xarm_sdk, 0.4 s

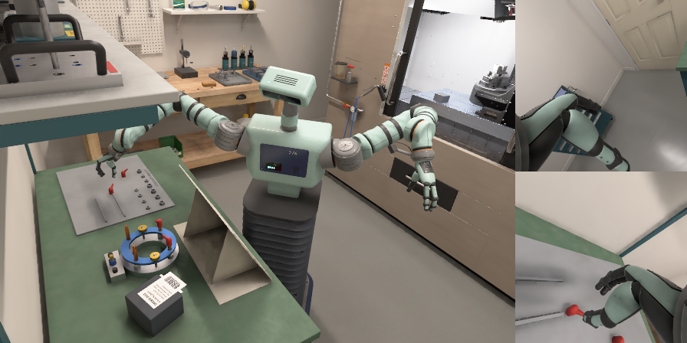R 212 -720 103, 0 0 -100, 4 -100 0, 38, tips 13 14 105, 20 65 106, 6 65 106. L 329 448 304, 0 0 -100, -91 -42 0, 81, tips 13 10 103, 18 -89 104, 3 -90 105. Base. Camera 1303 157 882, -85 -18 -50, -24 97 5
right.set_servo_cartesian([212.0, -720.0, 102.7, -179.9, 0.2, 2.5])
right.set_gripper_position(401)
right.move_thumb(12.7, 14.1, 104.9)
right.move_index(19.8, 64.8, 105.6)
right.move_middle(5.7, 64.8, 105.5)
left.set_servo_cartesian([329.2, 447.7, 304.4, -179.9, 0.2, -65.1])
left.set_gripper_position(850)
left.move_thumb(12.7, 10.3, 103.3)
left.move_index(17.8, -89.0, 104.3)
left.move_middle(3.4, -89.5, 105.2)
base.move(0.0, 0.0, 0.0)

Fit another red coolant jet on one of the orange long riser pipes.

right.set_servo_cartesian([211.7, -719.9, 70.8, -179.9, 0.1, 1.6])
right.set_gripper_position(399)
right.move_thumb(12.8, 14.0, 104.9)
right.move_index(19.8, 64.8, 105.5)
left.set_servo_cartesian([329.1, 447.9, 304.3, -179.9, 0.1, -65.1])
